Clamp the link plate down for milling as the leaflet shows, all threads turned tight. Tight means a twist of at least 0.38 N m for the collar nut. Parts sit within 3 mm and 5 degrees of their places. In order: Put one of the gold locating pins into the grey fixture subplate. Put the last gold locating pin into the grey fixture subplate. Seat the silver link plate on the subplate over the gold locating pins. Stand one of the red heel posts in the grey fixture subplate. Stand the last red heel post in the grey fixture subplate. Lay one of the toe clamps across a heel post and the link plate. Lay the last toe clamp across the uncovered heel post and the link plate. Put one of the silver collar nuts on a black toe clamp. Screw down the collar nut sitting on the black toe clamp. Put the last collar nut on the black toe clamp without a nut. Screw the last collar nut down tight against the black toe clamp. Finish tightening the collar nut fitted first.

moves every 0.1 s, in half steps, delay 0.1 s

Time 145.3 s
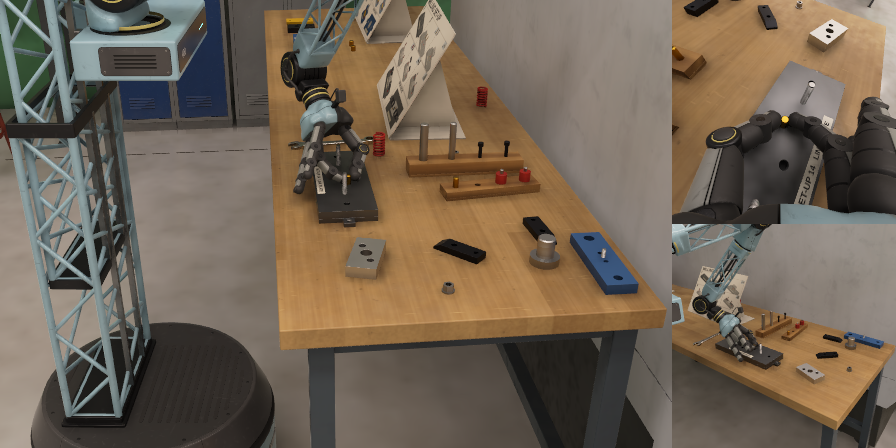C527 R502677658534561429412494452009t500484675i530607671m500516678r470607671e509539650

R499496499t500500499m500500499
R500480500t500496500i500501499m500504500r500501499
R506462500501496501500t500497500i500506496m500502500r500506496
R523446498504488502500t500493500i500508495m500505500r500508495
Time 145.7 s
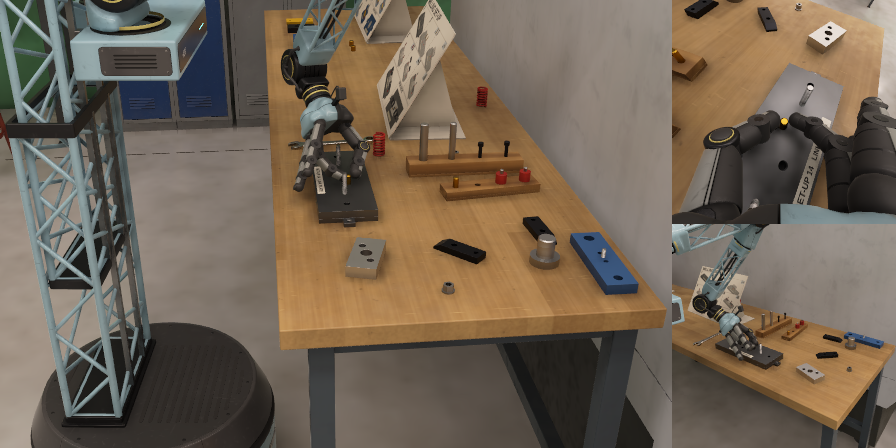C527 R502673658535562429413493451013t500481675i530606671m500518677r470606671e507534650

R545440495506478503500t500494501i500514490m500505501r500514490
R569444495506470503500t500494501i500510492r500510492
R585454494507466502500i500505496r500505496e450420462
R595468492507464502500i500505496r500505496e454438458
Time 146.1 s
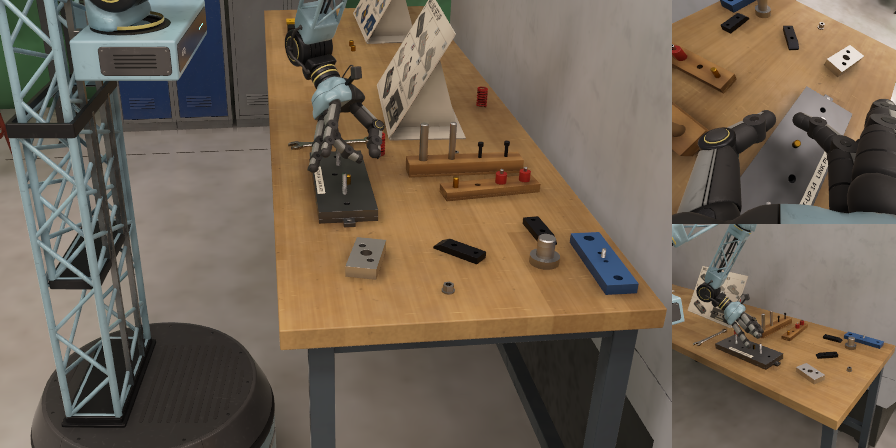C527 R515662657546565439424494435024t500476675i530616665m500523678r470616665e498516644

R599478491506462500500e460454461
R601488493503462497500e470470465
R603496493502462496500i500505495r500505495e478486466
R602506491502462496500i500505495r500505495
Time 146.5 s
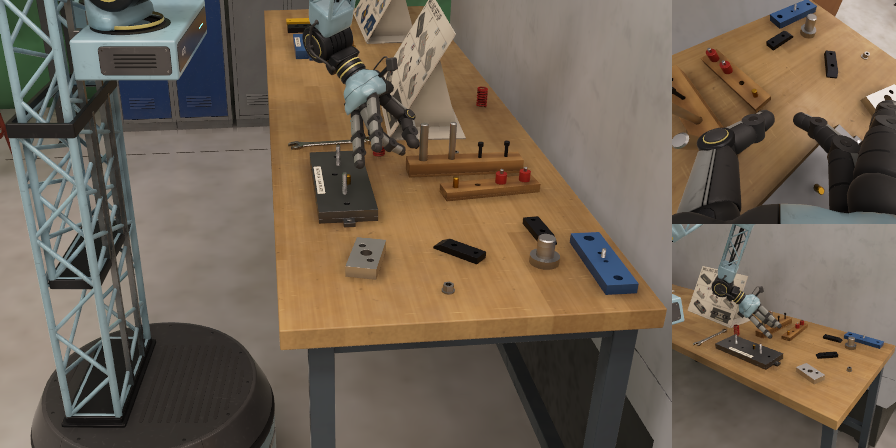C527 R537659656560566455443495418025t500475676i530620661m500523678r470620661e492509637

R599516491499464493500
R588530494499466493500
R569542495499472493500i500505496r500505496
R543542495499482493500
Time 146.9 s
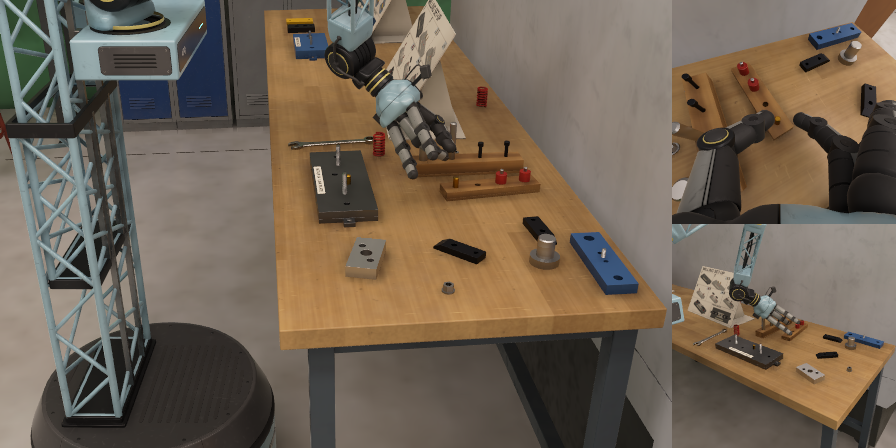C527 R555664655572563469464496407025t500475676i530620661m500523678r470620661e493515632

R518538499499490496500
R506524503i500504496r500504496
hold
hold
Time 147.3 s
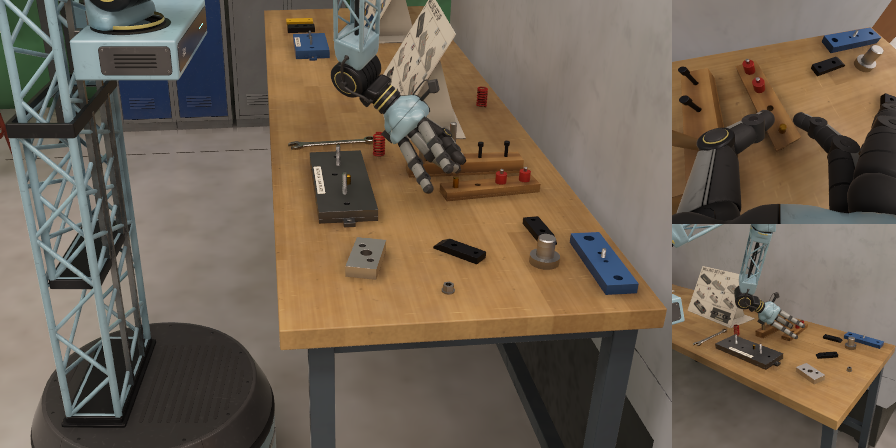C527 R558669655574561472468496405025t500475676i530622659m500523678r470622659e495521630

Ri500504496r500504496
hold
hold
R499512499
R500526497503500500500
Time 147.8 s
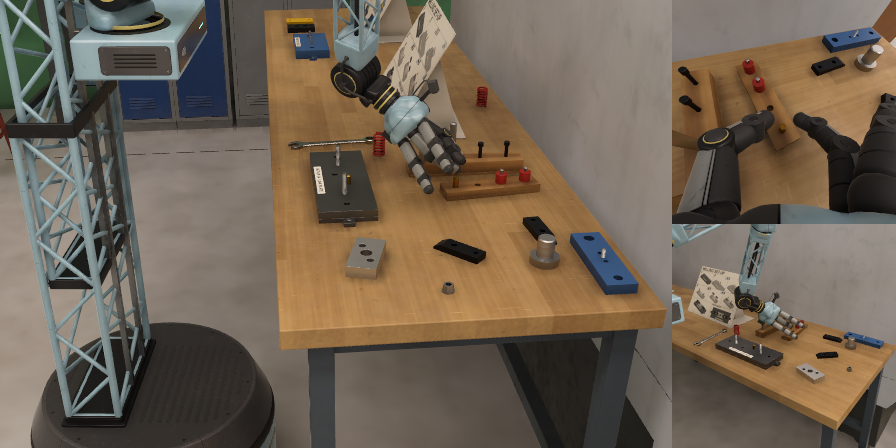C527 R558670655574561472468496406025t500475676i530622660m500523678r470622660e496521630

R500534497
R499534499t500501500i500503497m500498500r500503497
R499528501t500504500m500495500
R500520503
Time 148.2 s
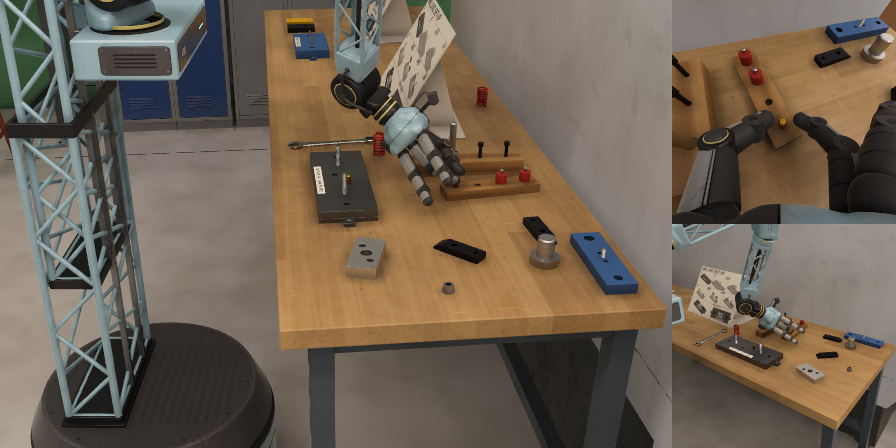C527 R558677654574561473468497405023t500475676i530621660m500522678r470621660e498528628

R500508500t500504501m500494500
Rt500504501m500494500
R500500500t500505500m500494500
Rt500506500m500494500
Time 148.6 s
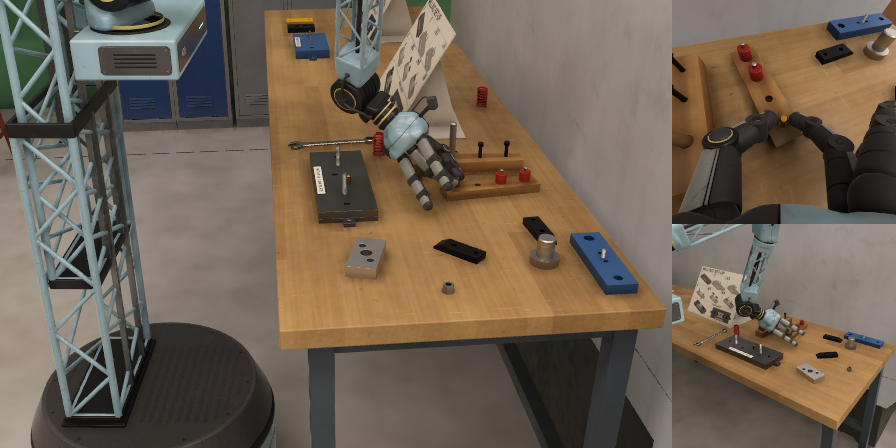C527 R558678654574561473468497405011t500480676i530621660m500515678r470621660e499529628

Rt500506500m500494500
Rt500506498i500503497m500490496r500503497
Rt500517492i500500499m500472485r500500499
Rt500528485i500497503m500457472r500496503
